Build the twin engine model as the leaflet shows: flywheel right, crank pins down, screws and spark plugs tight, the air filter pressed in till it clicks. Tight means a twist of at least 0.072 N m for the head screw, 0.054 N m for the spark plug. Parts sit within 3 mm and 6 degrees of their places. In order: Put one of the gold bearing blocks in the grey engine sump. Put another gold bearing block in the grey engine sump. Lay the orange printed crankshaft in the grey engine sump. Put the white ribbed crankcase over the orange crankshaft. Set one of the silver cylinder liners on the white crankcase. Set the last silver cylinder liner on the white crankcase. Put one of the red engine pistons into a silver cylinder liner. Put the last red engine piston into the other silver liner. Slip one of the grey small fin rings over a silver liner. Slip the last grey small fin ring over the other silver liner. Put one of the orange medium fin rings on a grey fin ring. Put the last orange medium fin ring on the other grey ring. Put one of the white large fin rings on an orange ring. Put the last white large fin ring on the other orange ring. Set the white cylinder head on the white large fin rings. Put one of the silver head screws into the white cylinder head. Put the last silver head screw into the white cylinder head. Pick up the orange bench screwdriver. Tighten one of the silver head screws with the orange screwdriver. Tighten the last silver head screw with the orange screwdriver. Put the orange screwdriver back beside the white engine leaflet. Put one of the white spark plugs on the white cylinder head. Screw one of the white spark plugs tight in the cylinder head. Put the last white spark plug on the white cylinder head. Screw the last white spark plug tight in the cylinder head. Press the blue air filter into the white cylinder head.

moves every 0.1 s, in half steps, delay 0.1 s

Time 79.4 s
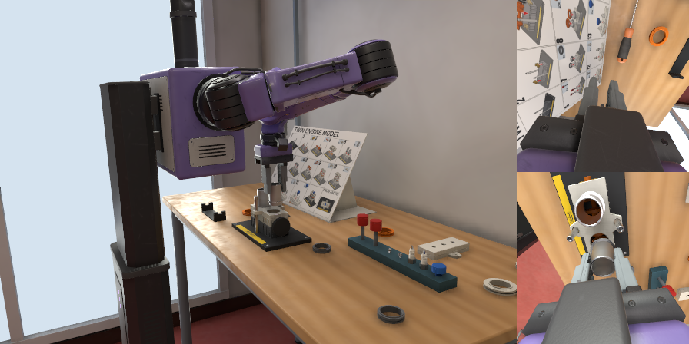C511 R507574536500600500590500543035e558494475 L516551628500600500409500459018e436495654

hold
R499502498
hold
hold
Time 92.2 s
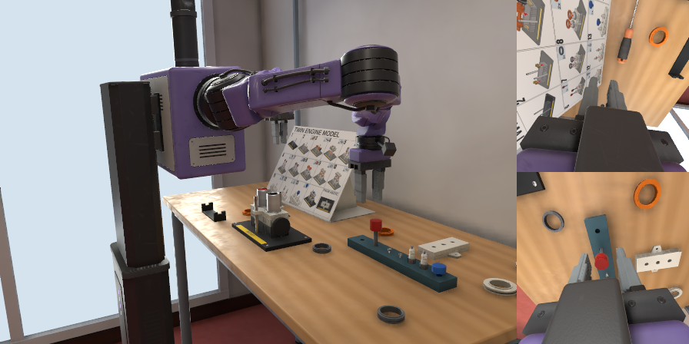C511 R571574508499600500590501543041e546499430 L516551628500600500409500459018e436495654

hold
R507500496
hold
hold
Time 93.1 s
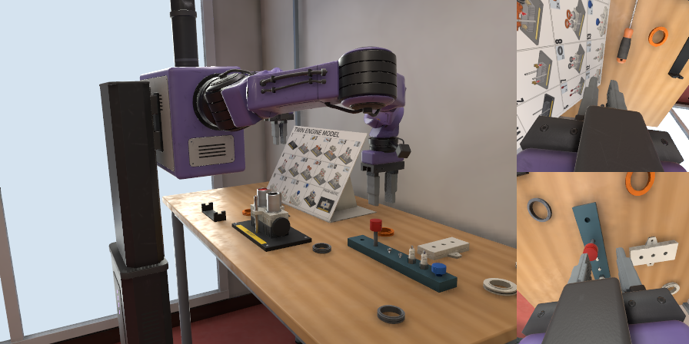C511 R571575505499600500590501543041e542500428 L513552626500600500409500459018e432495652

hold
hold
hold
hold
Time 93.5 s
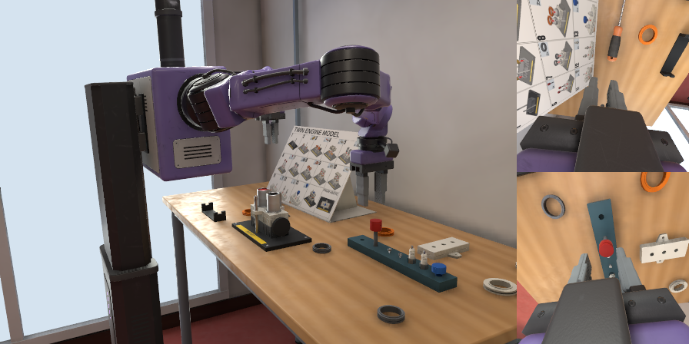C511 R567574503500600500590500543041e539500427 L509551625501600500409501459018e430495651

hold
hold
hold
hold
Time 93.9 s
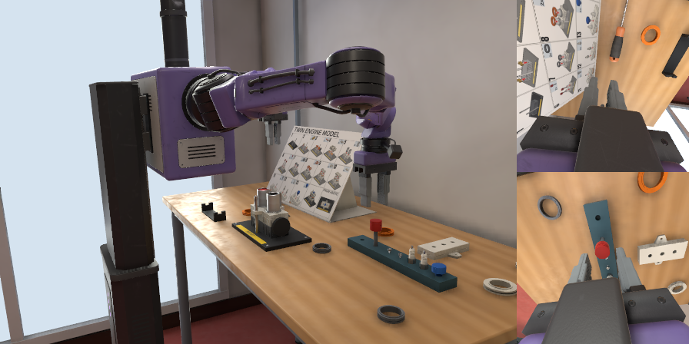C511 R567574503500600500590500543041e539500427 L509551625500600500409500459018e430495651

hold
hold
hold
R499520487500500500505
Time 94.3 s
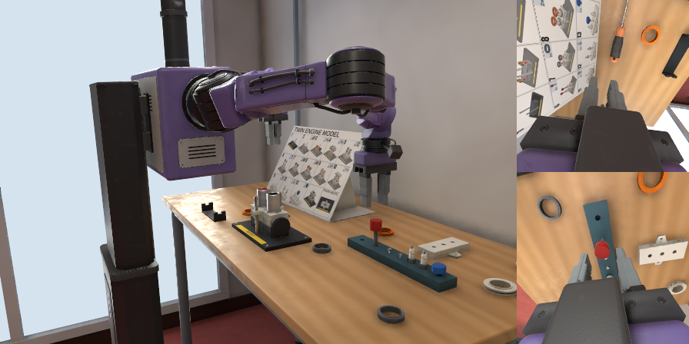C511 R568574503500600500590500543041e540500427 L510551625500600500409500459018e430495651

R502542480502500499500
R504558479
R502556487
R501538495
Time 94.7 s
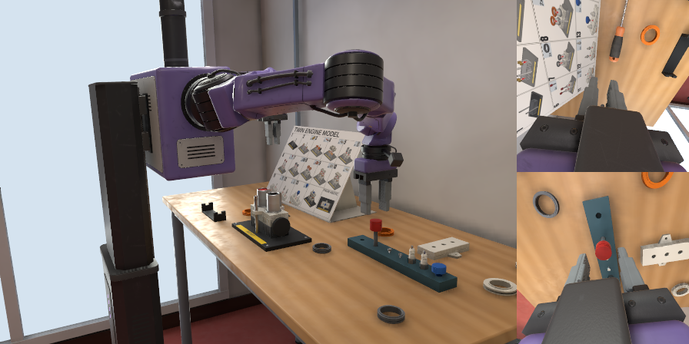C511 R568582500500600500590500543046e539502426 L510551625500600500409500459018e430495651

hold
R500504500
hold
hold
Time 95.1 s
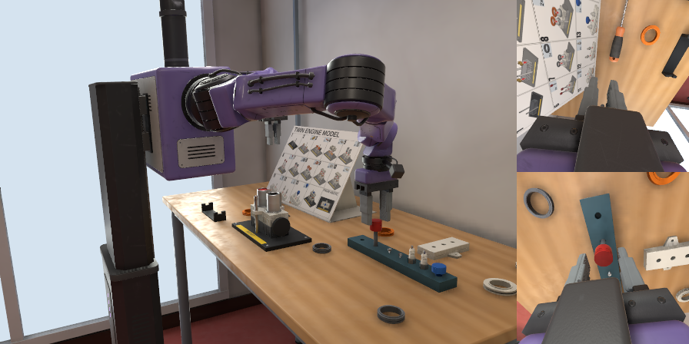C511 R568585500500600500590500543046e539503426 L510551625500600500409500459018e430495651

hold
R500500500500500500460 L500500500500500500540
R498498501500500500460 L500500500500500500540
R498500501500500500468 L500500500500500500540
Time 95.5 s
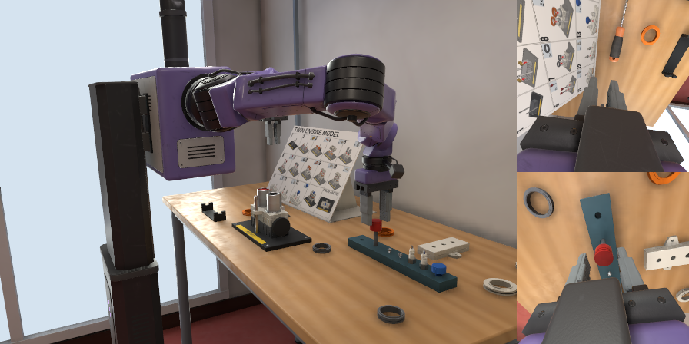C511 R568585500500600500590500543028e539503426 L510551625500600500409500459047e430495651

hold
R500500500
hold
R500486500 L494508494
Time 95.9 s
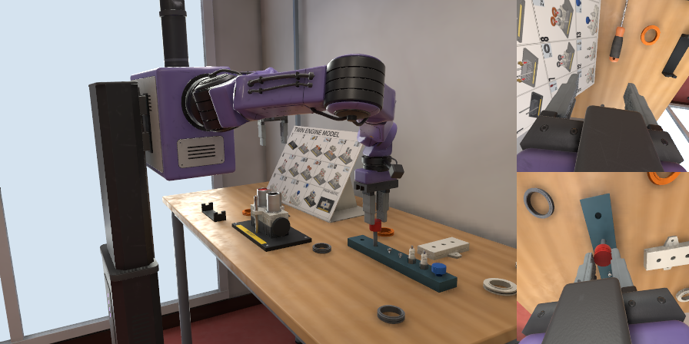C511 R568585500500600500590500543027e539503426 L510551625500600500409500459072e430495651

R500464500 L486524480
R500428500 L474550462
R500390500 L462578441500498500500
R498362501e483468487 L451596427
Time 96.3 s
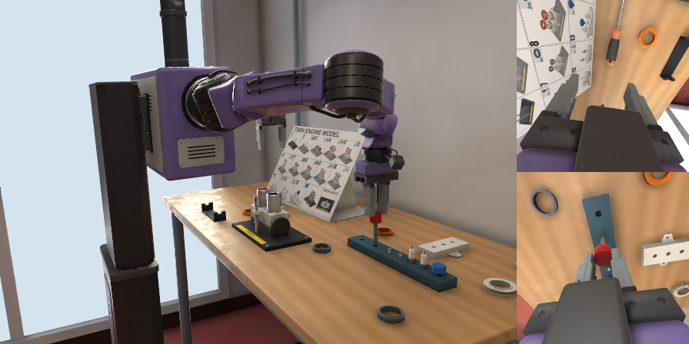C511 R568575500500600501590499543027e537500424 L507558620500600500409500458072e429497651

R497348502e486466492 L446608418
R486346508e490462499 L444610415
R469350518e495454507 L446612414
R443368533 L447606415499498498500
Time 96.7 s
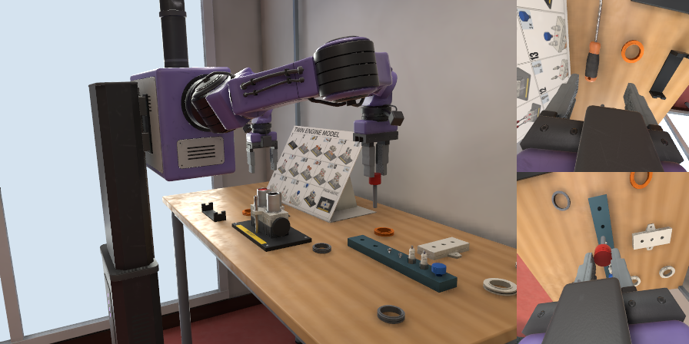C511 R566549501501600501590499543027e535494423 L497577606500600501409500458072e430502652

R414392552 L449598423e531540498
R389424564 L457582437
R373454573 L468562452
R365474578 L480538470
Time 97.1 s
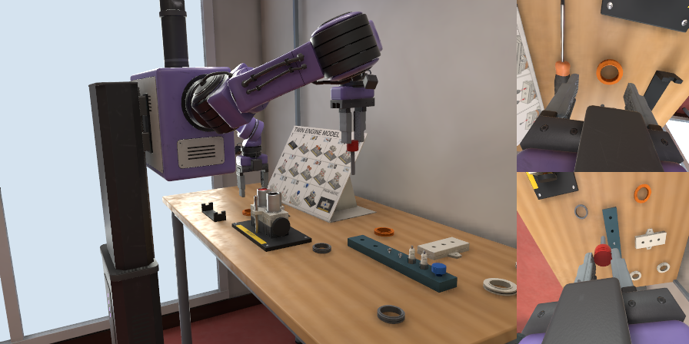C511 R550534511501600500590499543027e536484428 L490592594500600501410501457072e435508652

R363486579e516436572 L490518483498500501500
R361490580e514434584 L497506495
R361496580e510434598
R365516578e508442606
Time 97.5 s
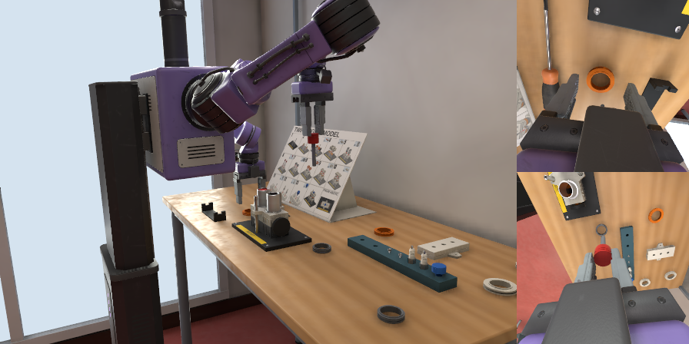C511 R527532524501600500590499543027e538472441 L489594592500600500410500457072e437509651

R373544573e511456616
R394580561501500502500e517480615
R425614543e526508605
R454634524e531534586
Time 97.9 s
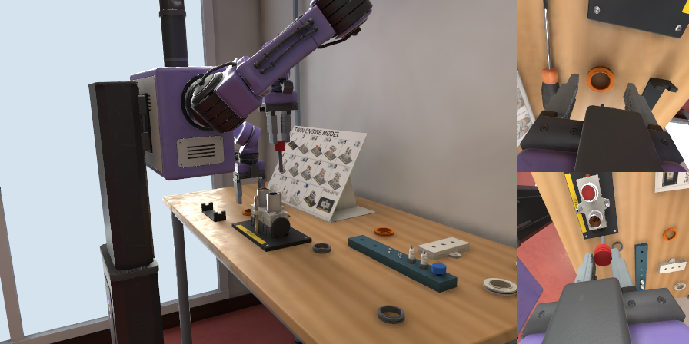C511 R508546536501600499590500543027e541467461 L489594593500600500410500457072e437509651

R478636510e534548568
R490620503e529548550
R496590500e523540535
R497558499
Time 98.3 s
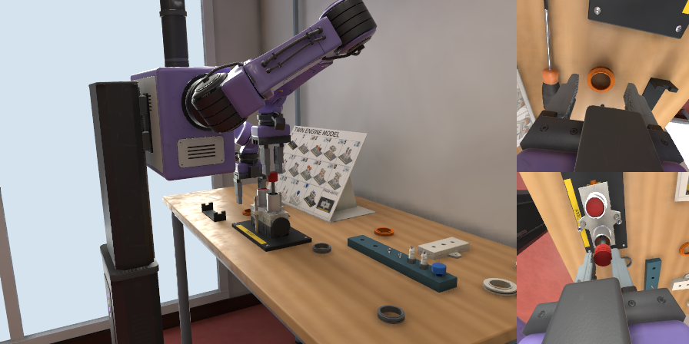C511 R506565536500600500590500543027e546474471 L489594592500600500410500457072e437509651

R499530498
hold
hold
hold
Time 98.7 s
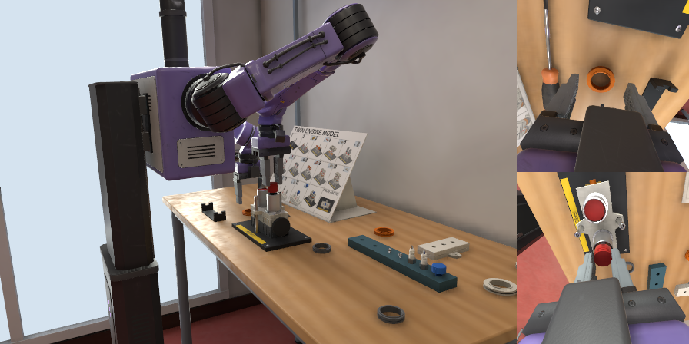C511 R506567536500600500590500543027e546476472 L489594592500600500410500457072e437509651

hold
R500502500
R500506500498500501500
R500510500
R500514500
R500514500
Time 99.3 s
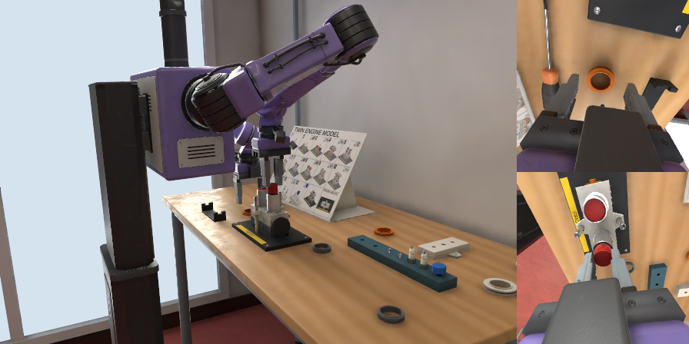C511 R506569536500600499590500543027e547477473 L489594592500600500410500457072e437509651

R500514500
R500514500
R500514500
R500514500
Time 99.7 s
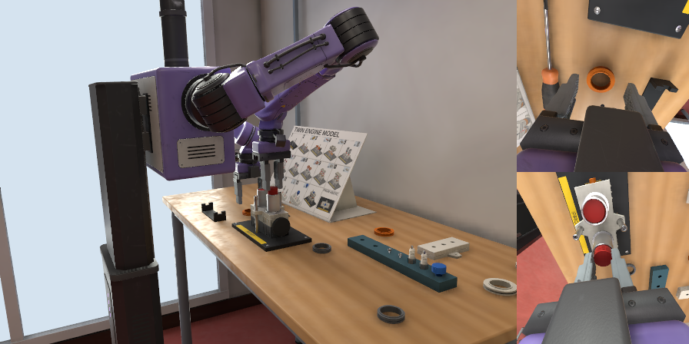C511 R506571536500600499590500543027e547478474 L489594592500600500410500457072e437509651

R500514500
R500510500
R500506500
hold
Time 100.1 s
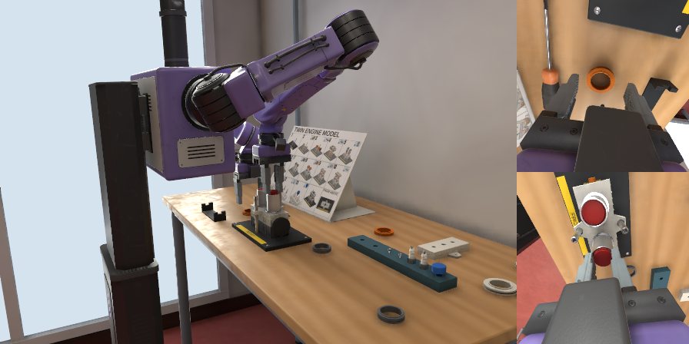C511 R506573536500600499590500543027e547479475 L489594592500600500410500457072e437509651

hold
hold
R500500500500500500514
hold
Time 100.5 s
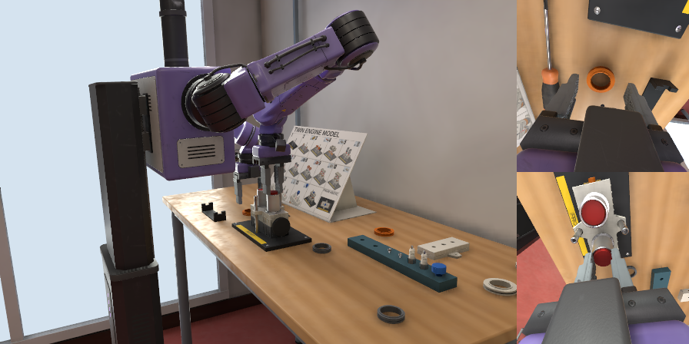C511 R506573536500600499590500543041e548479475 L489594592500600500410500457072e437509651

hold
hold
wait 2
R502490496
R510474490
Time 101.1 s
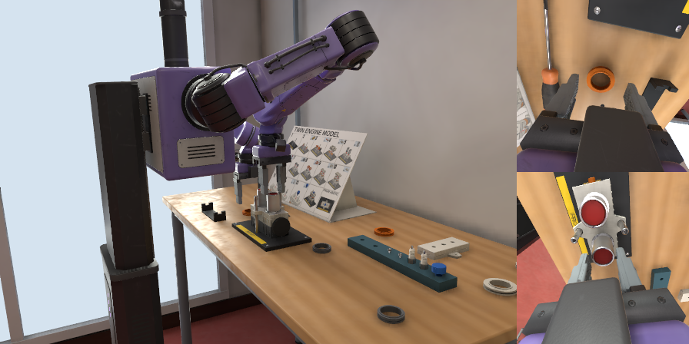C511 R507573536500600499590500543041e547479475 L489594593500600500410500457072e437509651

R534472476e500498440
R570484457e505516405
R600506438e505538380
R616520422
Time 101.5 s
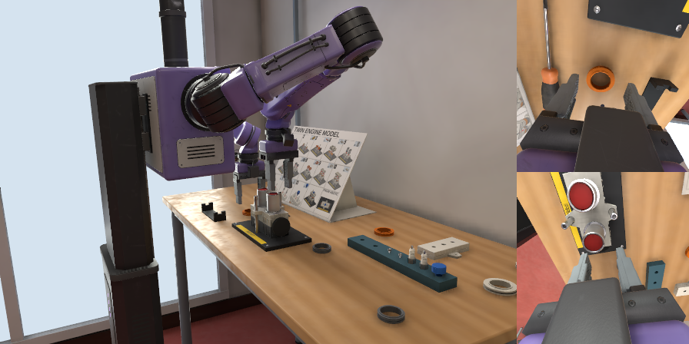C511 R516570531500600500590500543041e548480461 L489594593500600500410500457072e437509651

R609540412500500500500
R589564410
R563586420e487568413
R539602443e498566453
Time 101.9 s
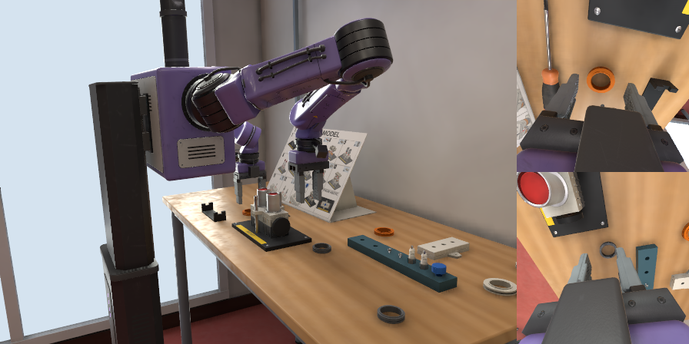C511 R533581515499600500590501543041e545490440 L489594592500600500410500457072e437509651

R522596466
R510578485
R504550495
R499526498
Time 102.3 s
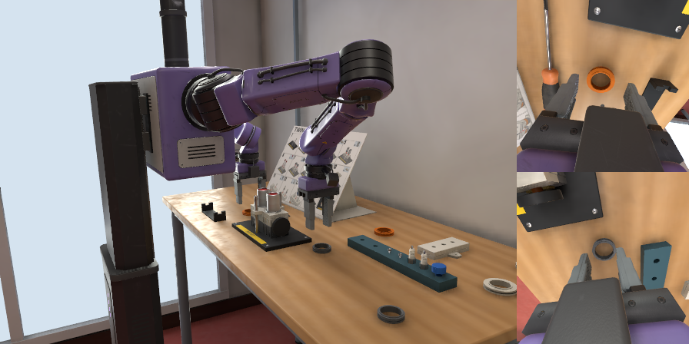C511 R535593512499600500590501543041e547497440 L489594592500600500410500457072e437509651

R499510498
hold
hold
hold
R505512493500500500525
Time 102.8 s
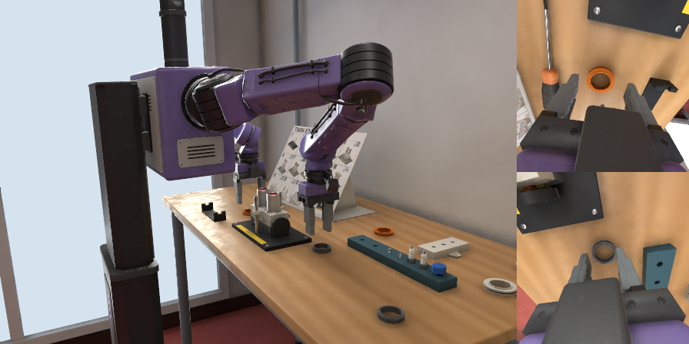C511 R535594512500600500590500543041e547498440 L489594592500600500410500457072e437509651

R509524483
R510542481
R506550483
R504548491
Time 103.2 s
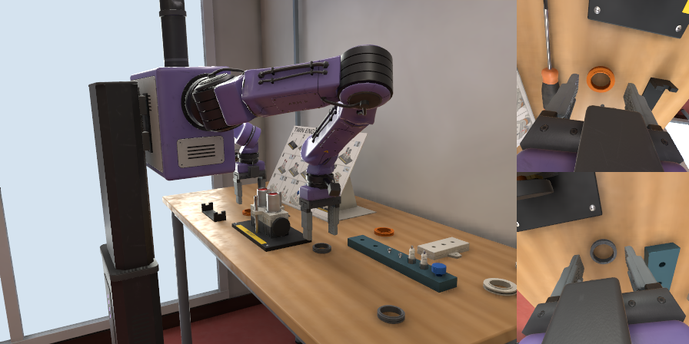C511 R536599510500600500590501543066e547500439 L489594592500600500410500457072e437509651

R502538496
R500522500e503516501
Re500514496
hold
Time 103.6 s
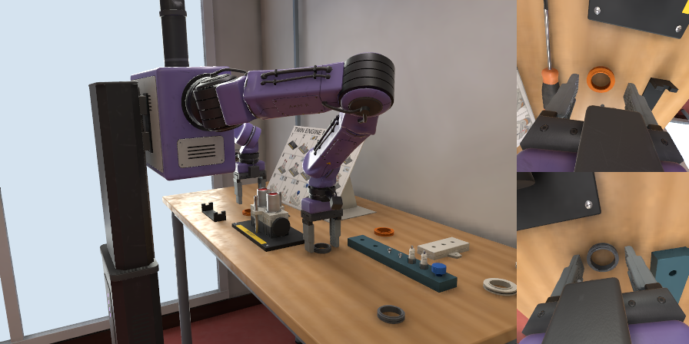C511 R536605509500600500590501543066e548503440 L489594593500600500410500457072e437509651

hold
R500500500
hold
R500500500500500500460
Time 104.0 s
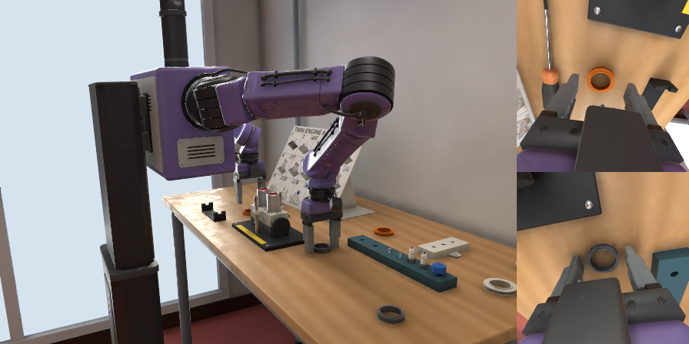C511 R536605509500600500590500543064e547504440 L489594593500600500410500457072e437509651

R500500500500500500460
R500500500500500500460
R500500500500500500490
R500488500500500500490
R500466500500500500490
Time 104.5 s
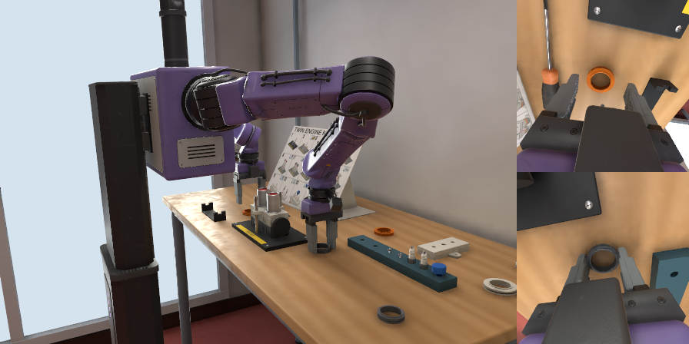C511 R536605509500600500590500543047e547504440 L489594592500600500410500457072e437509651

R498432501
R496396505
R487372521
R477366543500500500500e493434511
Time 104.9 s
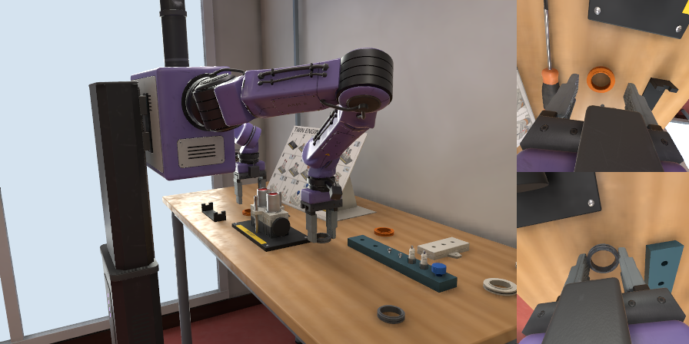C511 R536593509500600500590500543047e544496435 L489594592500600500410500457072e437509651

R458382568e508430553
R434406586e518430591
R413434598e522432626
R395456602e516440645
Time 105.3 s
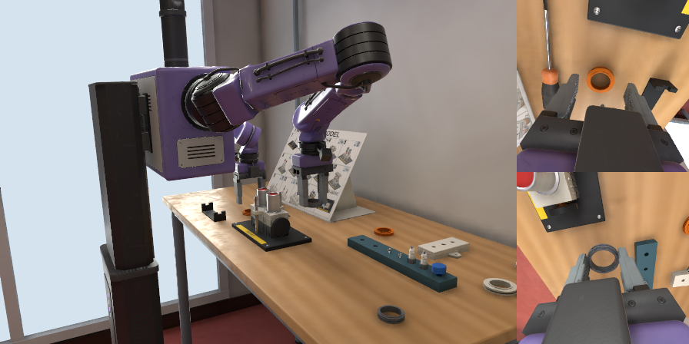C511 R529574520501600500590499543047e547484448 L489594592500600500410500457072e437509651

R390470605e506452656
R389478608e495462660
R396484608e485474654
R405492600e475484641
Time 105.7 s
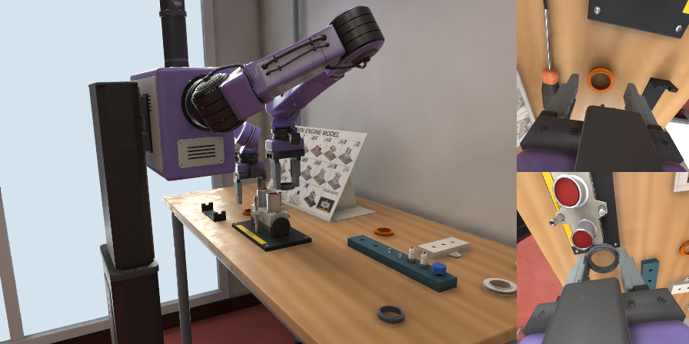C511 R511568538501600499590500543047e546477475 L489594592500600500410500457072e437509651

R426506580e477498612
R453522550e486510572
R476528523
R492522507
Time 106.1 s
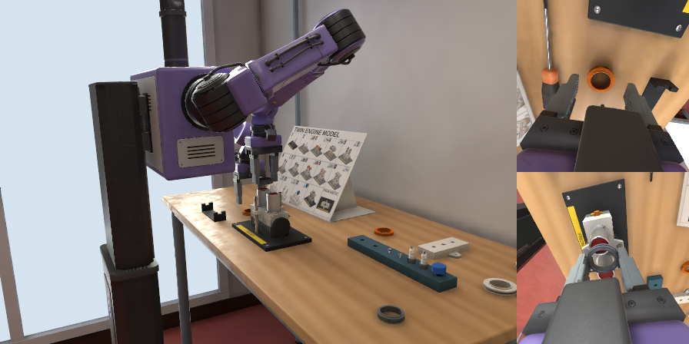C511 R500569550500600499590500543047e544477490 L489594593500600500410500457072e437509651

hold
hold
R498500501
hold
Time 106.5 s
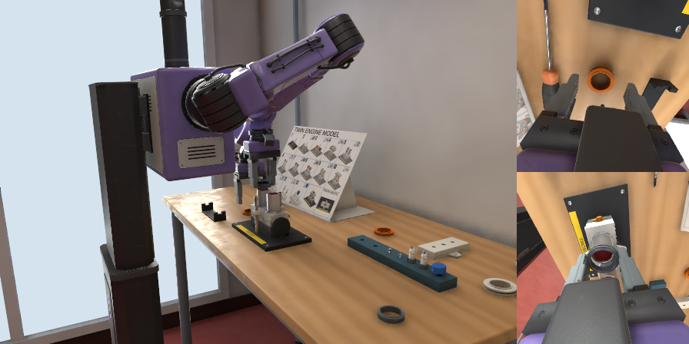C511 R500571551500600500590500543047e544478491 L489594592500600500410500457072e437509651

hold
R500504500
R500510500
R499514498
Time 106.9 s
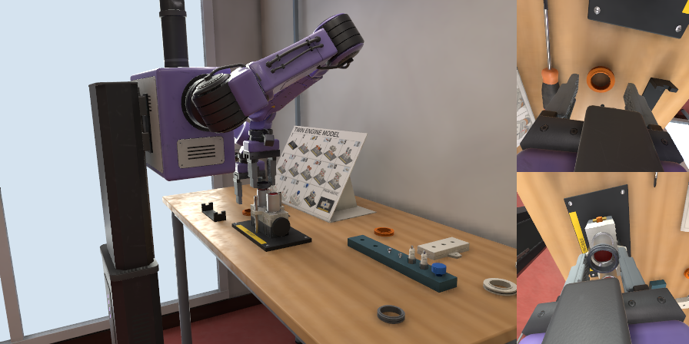C511 R500572551500600500590500543047e544478491 L489594592500600500410500457072e437509651

R500514500
R500512500
R500512500
R500512500
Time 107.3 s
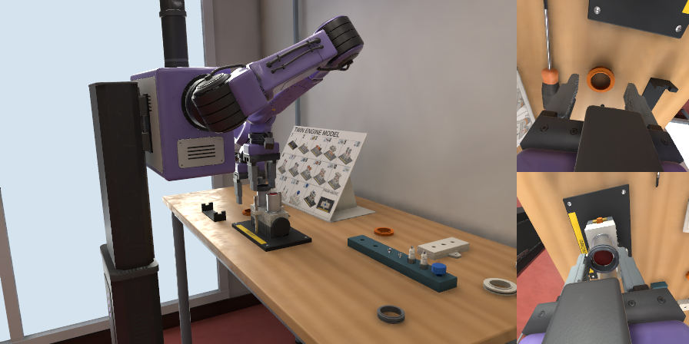C511 R499574551500600500590500543047e544479492 L489594593500600500410500457072e437509651

R500514500
R500514500
R499514498
R499512498
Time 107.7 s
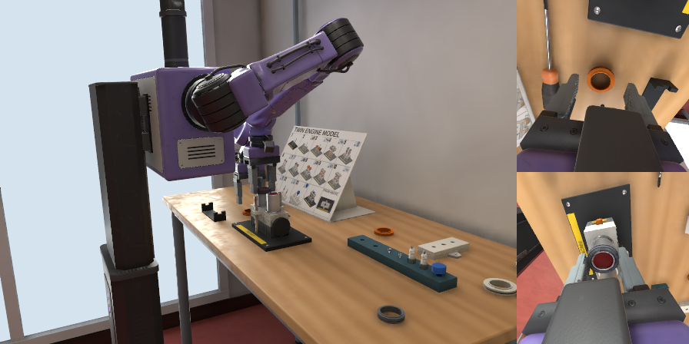C511 R499577551500600500590500543047e544480493 L489594593500600500410500457072e437509651

R500512500
R500512500
R500514500
R500514500
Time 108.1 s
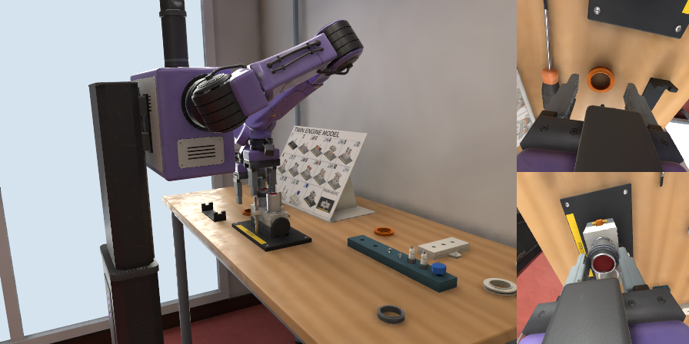C511 R499579551500600500590500543047e544481494 L489594592500600500410500457072e437509651

R500514500e505514504
R500512500
R500512500
R500512500
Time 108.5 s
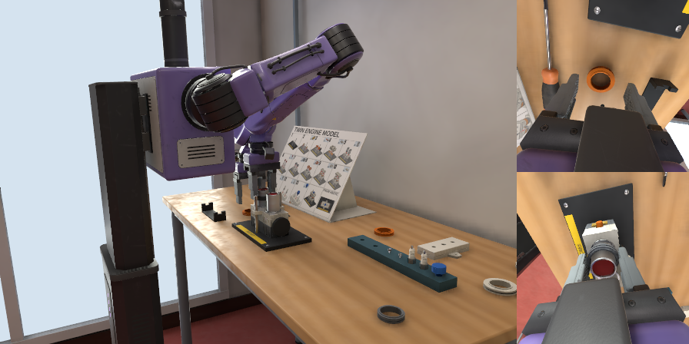C511 R499581551500600500590500543047e545483495 L489594592500600500410500457072e437509651

R500512500
R500512500
R500514500
R500514500
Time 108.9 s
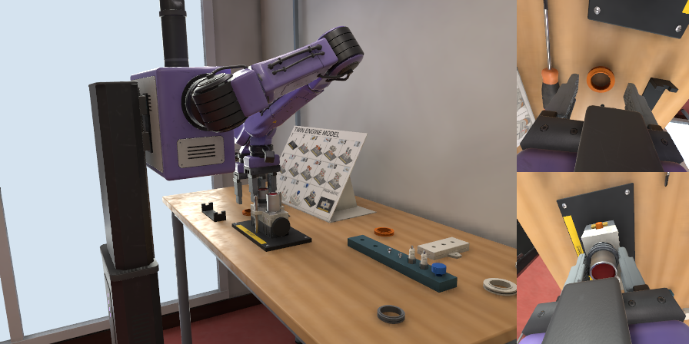C511 R499583551500600500590500543047e545484495 L489594593500600500410500457072e437509651

R500512500
R499508498
hold
hold
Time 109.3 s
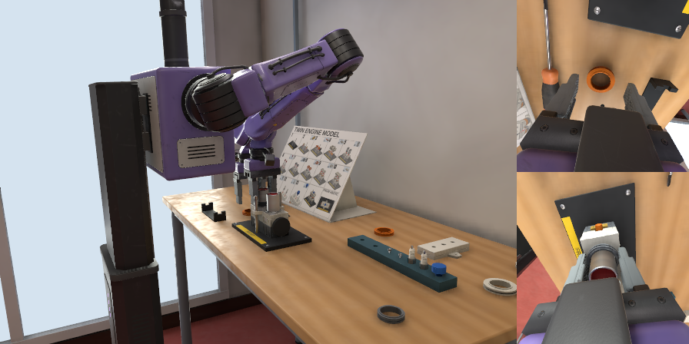C511 R499585551500600500590500543047e545485496 L489594592500600500410500457072e437509651

R499502498500500500513
hold
hold
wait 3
R500502500
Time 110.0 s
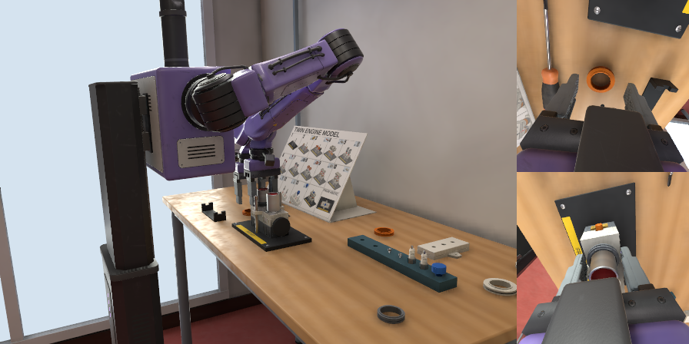C511 R499585551500600500590500543060e545485496 L489594592500600500410500457072e437509651

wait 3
R500496500
R499472498
R501444495e498470473
R513408474e503450434
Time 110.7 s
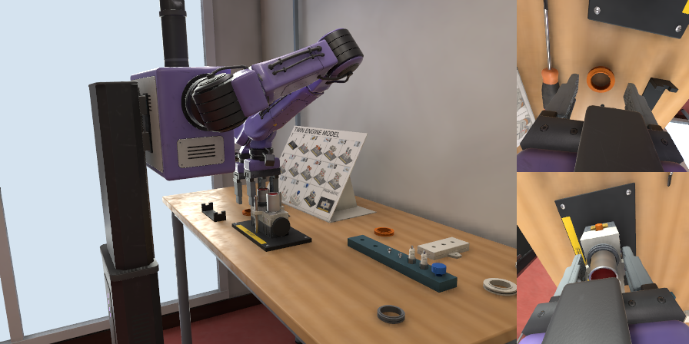C511 R499583551500600500590500543060e544483495 L489594593500600500410500457072e437509651

R526390448e504442399
R548408419e510454365
R567442399e511482346
R593476401e511512342
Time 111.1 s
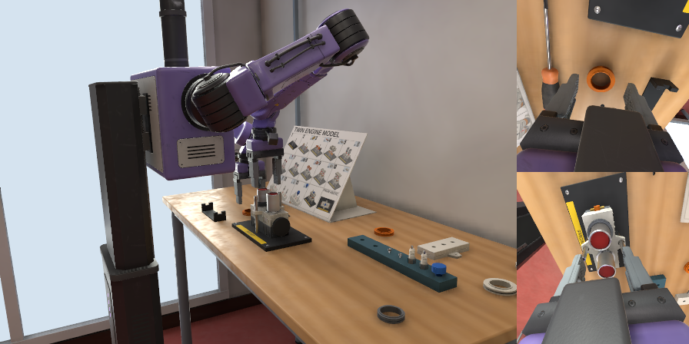C511 R504567542500600501590500543060e546475474 L489594593500600500410500457072e437509651

R614496409e504532343
R633504405e491548337
R641508389e473560324
R641508359e444578306
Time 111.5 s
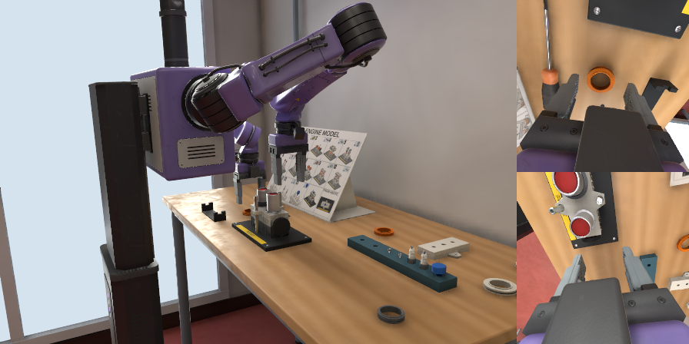C511 R527565524499600501590500543060e545482446 L489594593500600500410500457072e437509651

R635508333e413600303
R614508310e377630306
R593508297
R562510291
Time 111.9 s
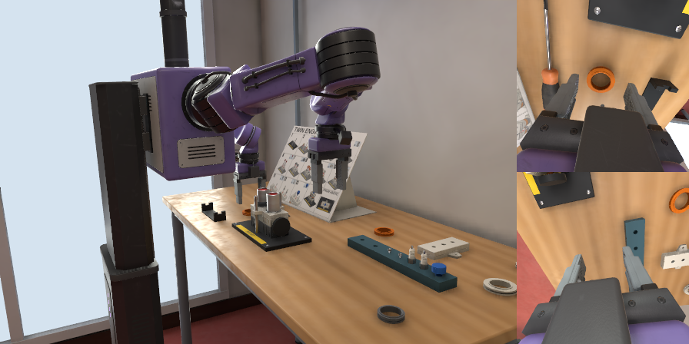C511 R545566499500600502590500543060e526502412 L489594592500600500410500457072e437509651

R537510292
R509512303
R491512316
R485514333
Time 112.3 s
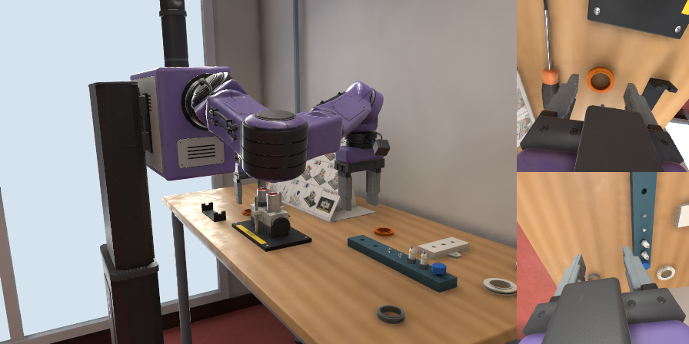C511 R552567465500600503590499544060e494530401 L489594592500600500410500457072e437509651

R487518348
R508542362
R527572374e448540518
R534604402e472530516
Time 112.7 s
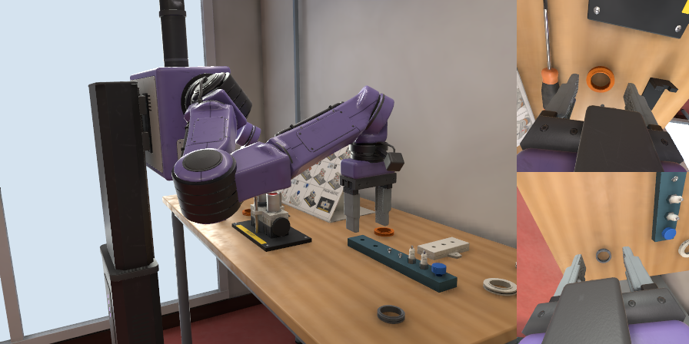C511 R552573438500600502590499543060e477539404 L489594592500600500410500457072e437509651

R527620431e481520511
R515610462e487508505 L500500500
R505584481e491498501
R500550493e495490496
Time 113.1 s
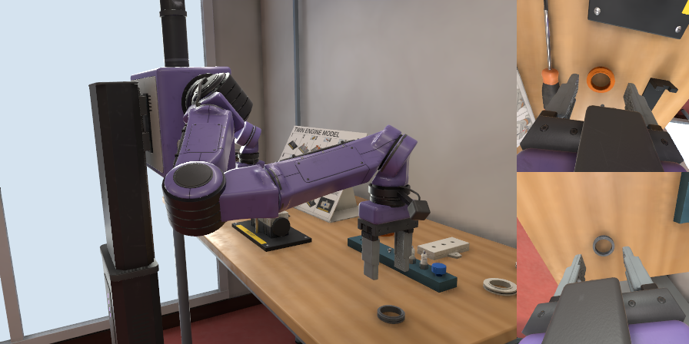C511 R555591429500600501590500543060e475541405 L489594592500600500410500457072e437509651

Re498492497
hold
hold
hold
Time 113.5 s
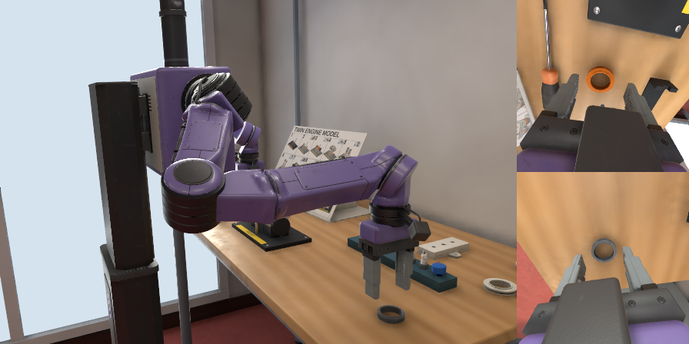C511 R555594429500600500590500543060e475540404 L489594592500600500410500457072e437509651

R503514494500500500506
R506526490e504498500
R506544487e507492496
R506550490
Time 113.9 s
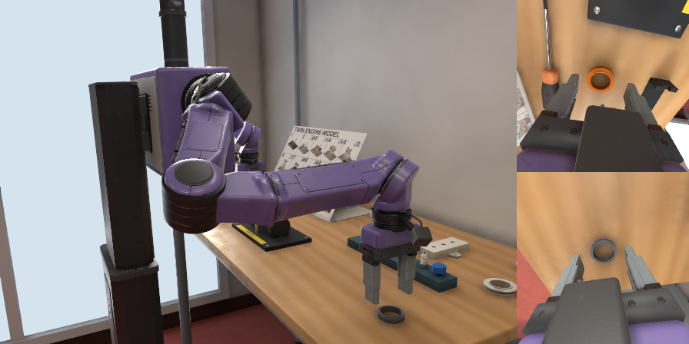C511 R556599427500600500590500543066e475540404 L489594592500600500410500457072e437509651

R503548494
R502536496
R500520500
R500510500
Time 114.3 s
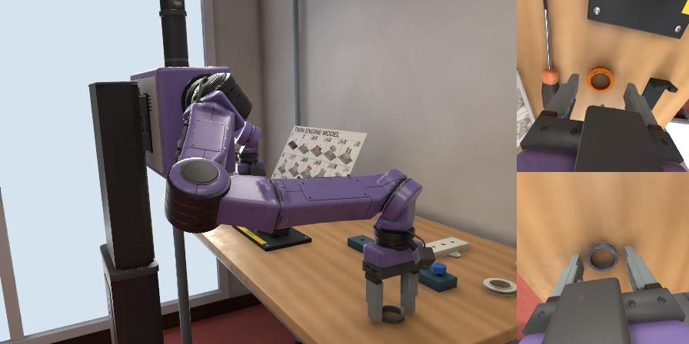C511 R557604427500600500590500543066e476540404 L489594592500600500410500457072e437509651

hold
hold
hold
R500500500500500500460
R500500500500500500460
